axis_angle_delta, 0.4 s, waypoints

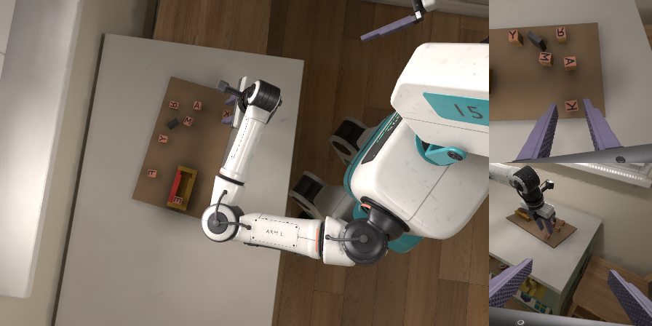R 357 -213 282, 52 63 -57, 78 -63 1, 128. L 487 144 73, 30 15 -94, 45 -89 0, 44. Camera 305 345 1302, 5 -9 -99, -80 -60 2

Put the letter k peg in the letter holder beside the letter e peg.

right position: 0.0 0.0 0.0; rotation: 0.75 -0.49 0.44 0.1
left position: 0.1 -0.1 -3.0; rotation: -0.43 0.42 -0.80 0.7
